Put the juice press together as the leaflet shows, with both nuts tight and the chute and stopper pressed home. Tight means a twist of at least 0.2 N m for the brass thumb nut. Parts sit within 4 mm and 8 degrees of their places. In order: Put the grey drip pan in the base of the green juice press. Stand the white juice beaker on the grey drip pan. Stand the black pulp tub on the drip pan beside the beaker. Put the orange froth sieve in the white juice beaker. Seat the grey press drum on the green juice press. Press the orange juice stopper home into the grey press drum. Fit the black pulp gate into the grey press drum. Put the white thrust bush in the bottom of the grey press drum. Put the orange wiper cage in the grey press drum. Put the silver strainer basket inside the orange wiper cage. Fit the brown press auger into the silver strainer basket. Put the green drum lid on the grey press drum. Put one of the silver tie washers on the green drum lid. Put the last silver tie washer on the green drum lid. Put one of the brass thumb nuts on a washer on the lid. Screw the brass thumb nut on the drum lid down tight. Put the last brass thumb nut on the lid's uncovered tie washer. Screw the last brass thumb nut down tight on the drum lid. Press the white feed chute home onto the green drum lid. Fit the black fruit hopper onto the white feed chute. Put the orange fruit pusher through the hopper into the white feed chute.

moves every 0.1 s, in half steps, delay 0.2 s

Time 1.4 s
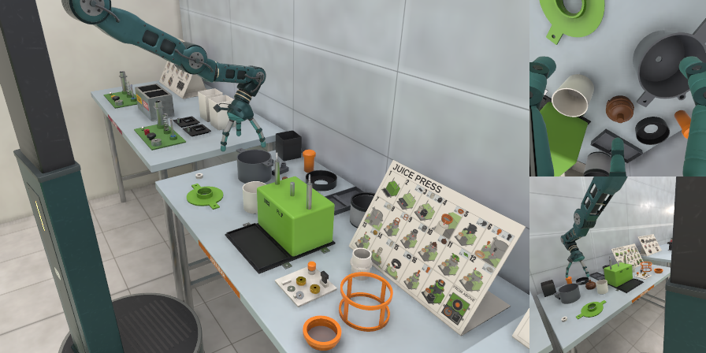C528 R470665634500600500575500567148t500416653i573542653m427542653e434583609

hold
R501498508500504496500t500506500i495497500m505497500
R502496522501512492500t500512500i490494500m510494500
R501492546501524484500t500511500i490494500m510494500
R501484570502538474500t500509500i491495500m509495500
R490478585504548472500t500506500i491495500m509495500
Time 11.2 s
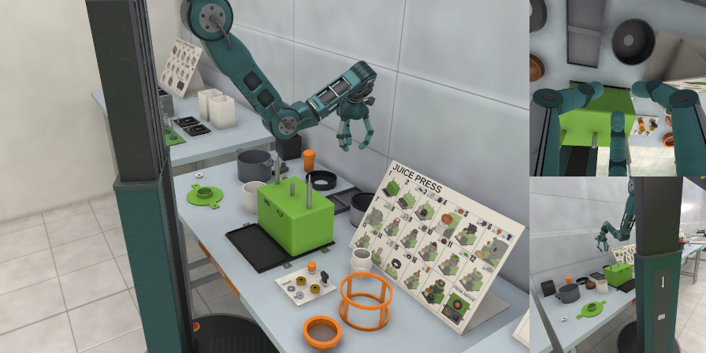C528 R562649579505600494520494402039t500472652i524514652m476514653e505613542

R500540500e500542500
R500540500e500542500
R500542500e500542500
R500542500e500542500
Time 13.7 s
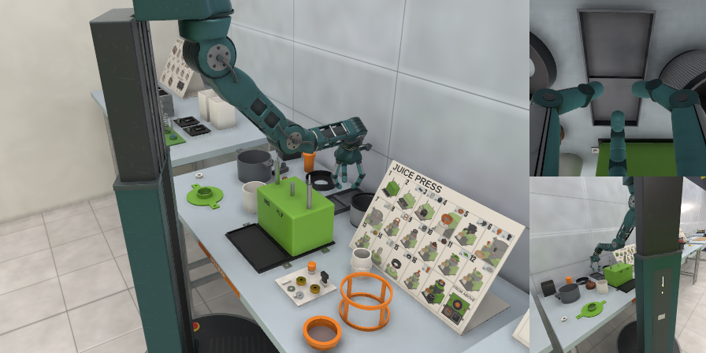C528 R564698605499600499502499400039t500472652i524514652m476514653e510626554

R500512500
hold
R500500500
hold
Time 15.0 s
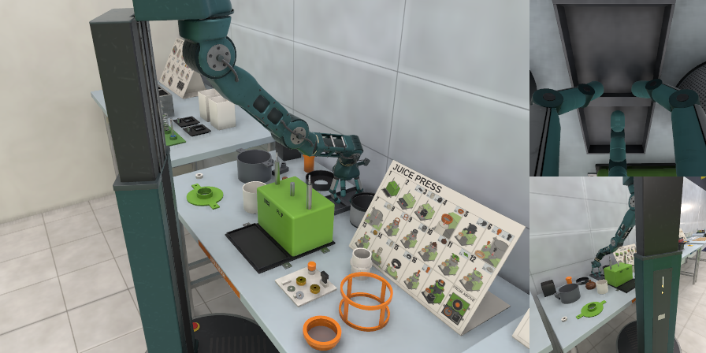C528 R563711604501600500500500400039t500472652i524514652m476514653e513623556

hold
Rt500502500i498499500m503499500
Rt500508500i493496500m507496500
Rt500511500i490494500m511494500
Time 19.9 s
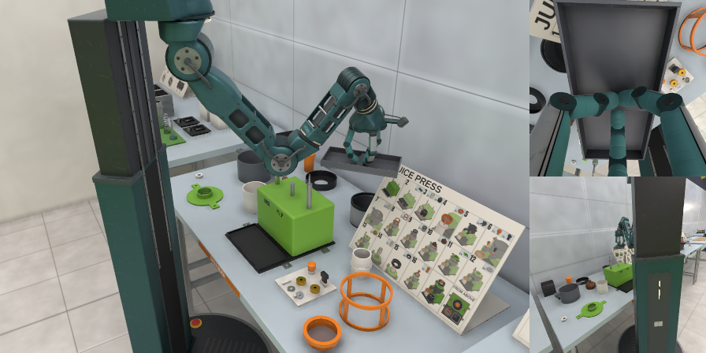C528 R562639529501600500421500438009t500493645i508504647m481511652e502628519

B476502421
B476502422
B477502422
B478502426
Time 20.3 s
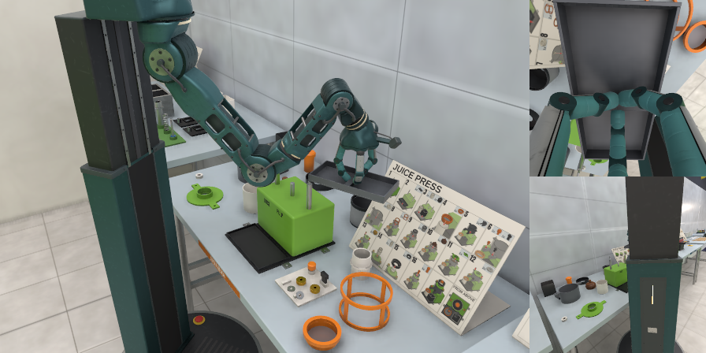C528 R549639501500600500409500459009t500493645i508504647m481511652e488628505

B478502430
B480502435
B482501441
B484501448
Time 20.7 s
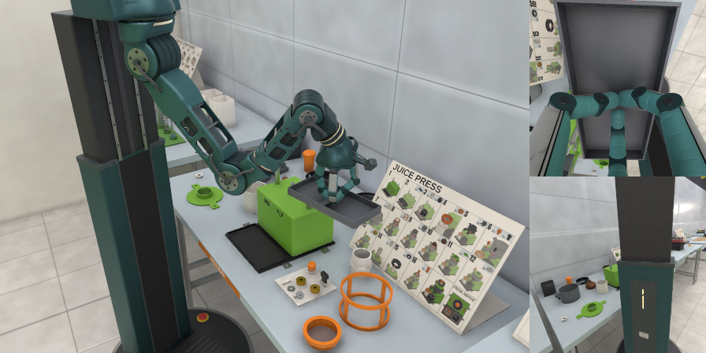C528 R532639479500600500402500480009t500493645i508504647m481511652e474629496

B487501456
R502500500 B490501465
B493501475
R502500500 B496501485
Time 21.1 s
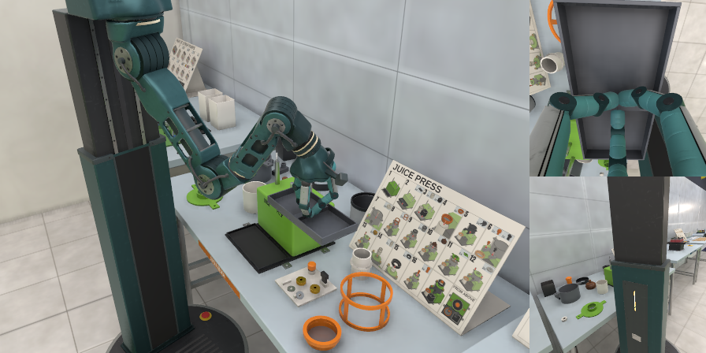C528 R519639467500600499400500493009t500493645i508504647m481511652e464629492

R504500502 B498501495
B496501507
B491500521
B484500537
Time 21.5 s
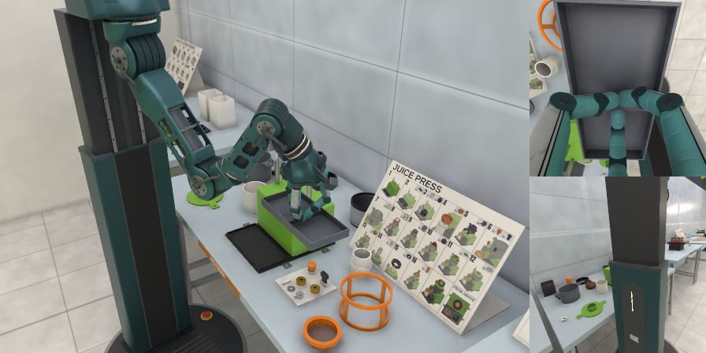C528 R517639466500600500400500495009t500493645i508504647m481511652e462628493

R497496506 B478500550
R497494508 B474499561
R497496506 B470498571
B467498577
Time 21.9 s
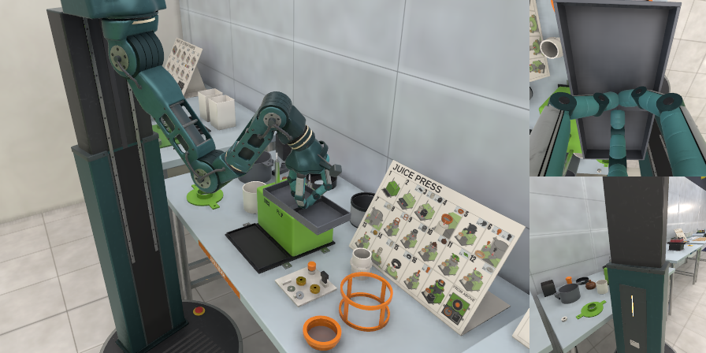C528 R520639487500600500401500483009t500493645i508504647m481511652e462628506

B466498580
R497498501 B466497581
B467497579
B468497573
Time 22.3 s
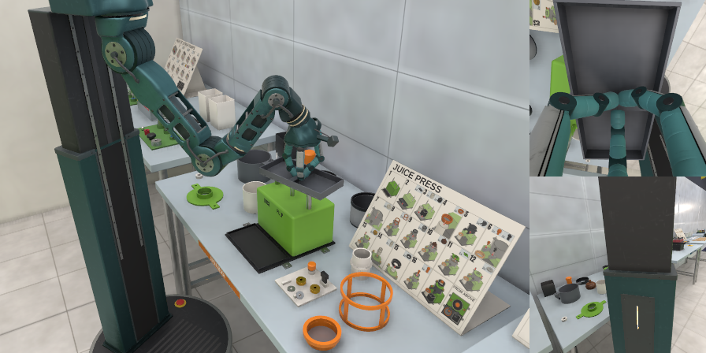C528 R518639524500600499408500461009t500493645i508504647m481511652e457629529

B471498565
B476498555
R500500496 B481498544
R503500495 B486499531
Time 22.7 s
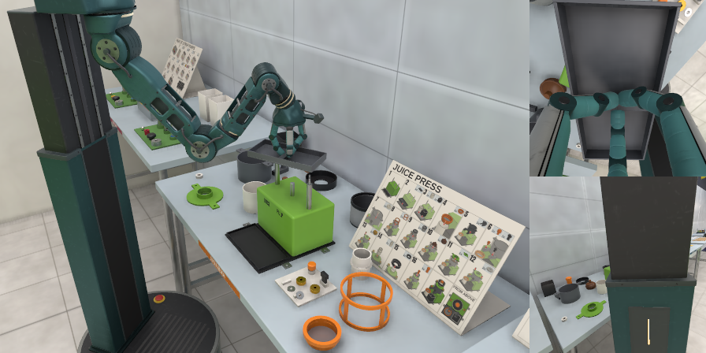C528 R509638555501600499417500444009t500493645i508504647m481511652e449629548

R504500495 B493499515
R504500495
R504500495502500501500
hold
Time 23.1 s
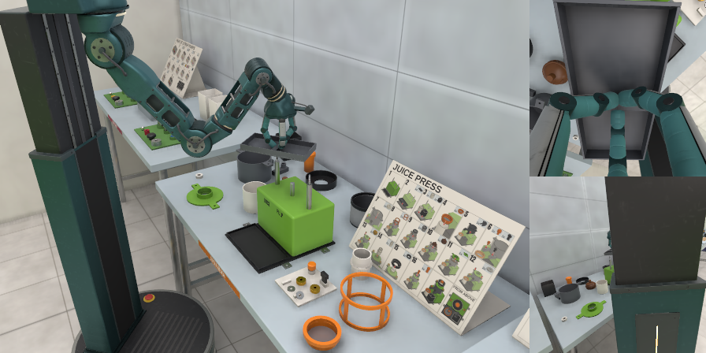C528 R505639563501600499421500439009t500493645i508504647m481511652e446629553

hold
hold
R488498486500508500500
R479498465500520500500
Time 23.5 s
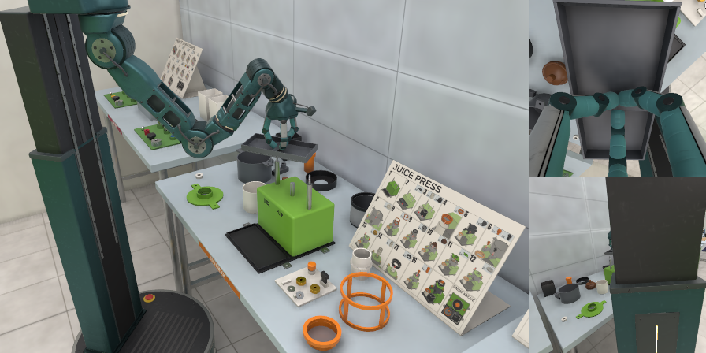C528 R506639563500600500420500440009t500493645i508504647m481511652e446628553

R464500436500536500500
R449502413500550500500
R440516409500556500500
R441536417499554502500
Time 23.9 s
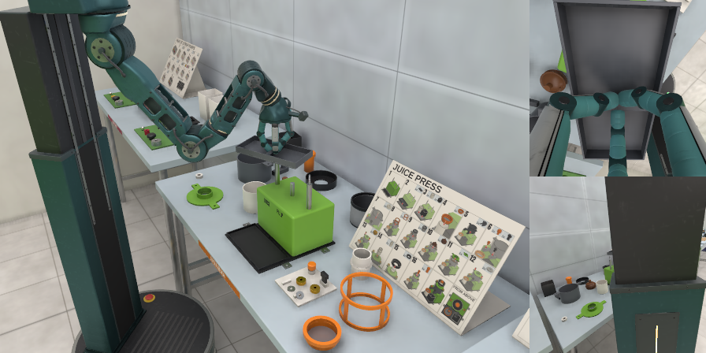C528 R499639550501600500408501461009t500493645i508504647m481511652e440632548

R455566438499540502500
R474592462499526502500
R487604482499514502500
R495602493500506500500
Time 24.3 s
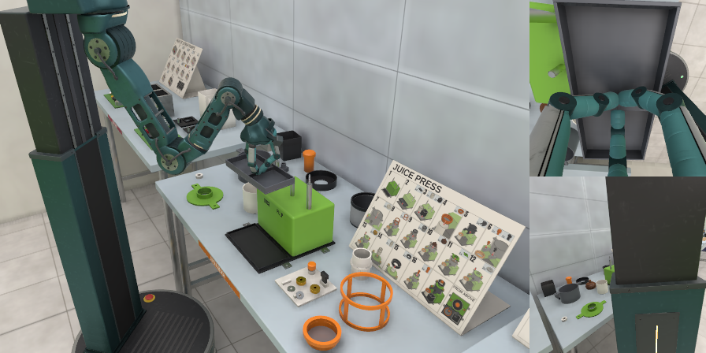C528 R489652536500600500400500492009t500493645i508504647m481511652e425640546

R497594498
R498584499
R500580500
R500580500
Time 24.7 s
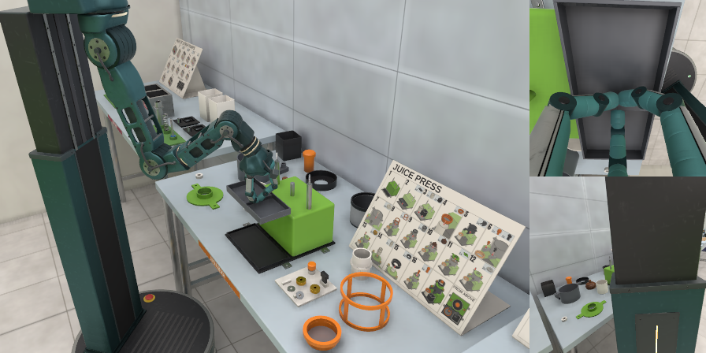C528 R488673535500600501400500495009t500493645i508504647m481511652e413644549

R500578503
R500576503
R500574500
R500570500
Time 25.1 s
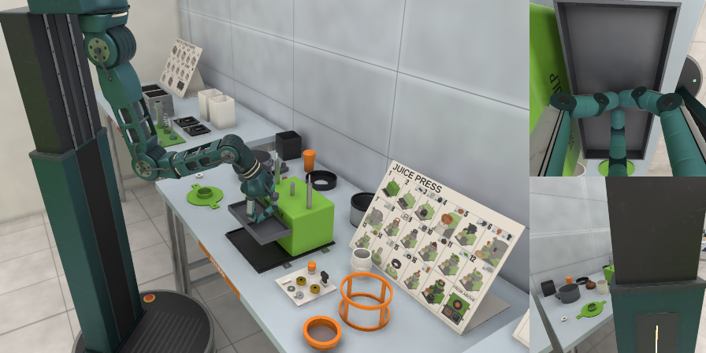C528 R488690535500600500400500495009t500493645i508504647m481511652e408645550

R500552500
R499532502
R499514502
hold
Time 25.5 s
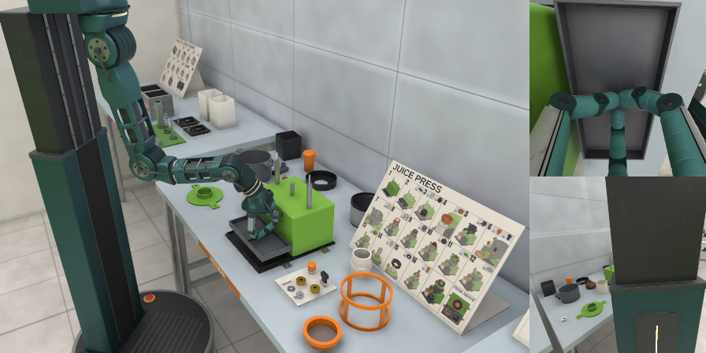C528 R488702535500600500400500494009t500493645i508504647m481511652e407645550

hold
hold
R500500500496498499500
R499502502494496498500
R499504502496496499500
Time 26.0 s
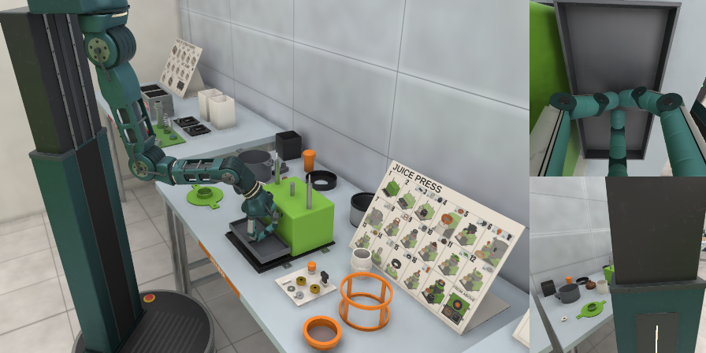C528 R488703535500600499400500494009t500493645i508504647m481511652e406646551

R500506500
R500508500
R500512500
R500518500
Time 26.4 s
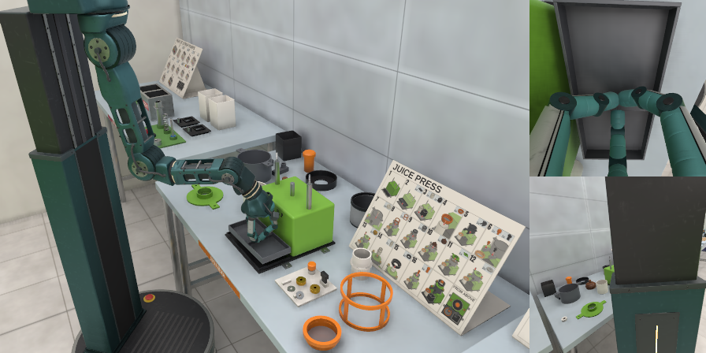C528 R488704535501600497400500492009t500493645i508504647m481511652e406646551

R500520500
R500516500
R500512500
R500514500
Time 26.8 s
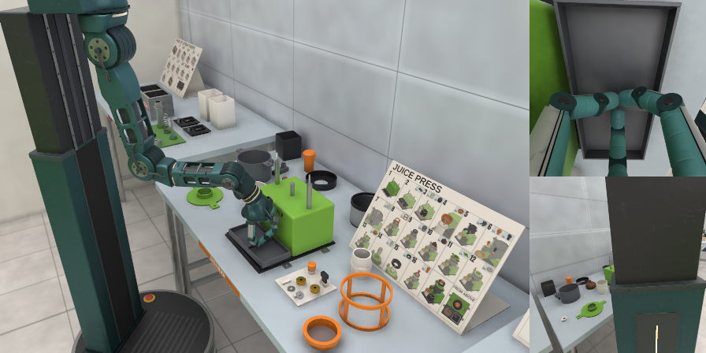C528 R488708535501600497400501492009t500493645i508504647m481511652e406646551

R500516500
hold
hold
R499506502
R499496502
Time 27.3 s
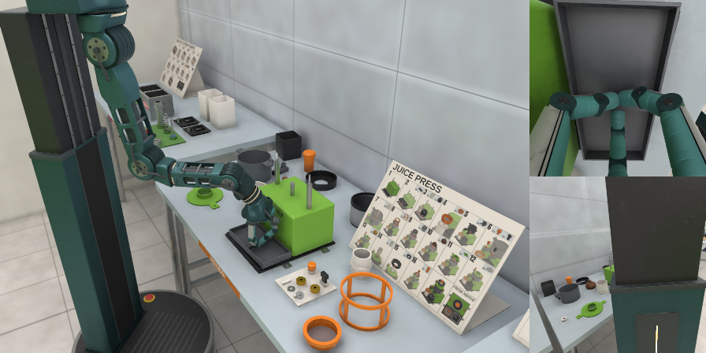C528 R488708535501600497400501492009t500493645i507504647m481511651e406645551

R499494502
R500492500
hold
hold
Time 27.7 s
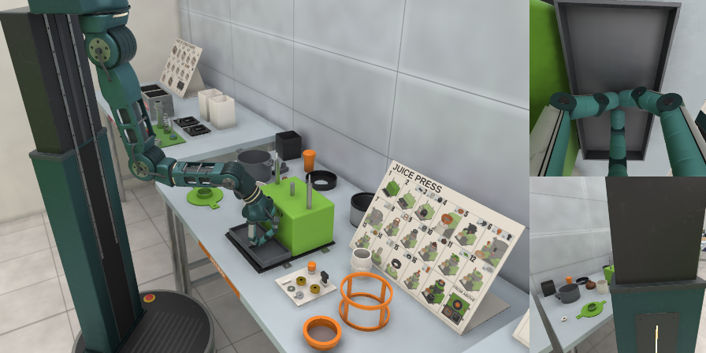C528 R488707535500600497400500492009t500493645i507504647m481511652e406646551

hold
hold
R501500498498500499500
R501502498
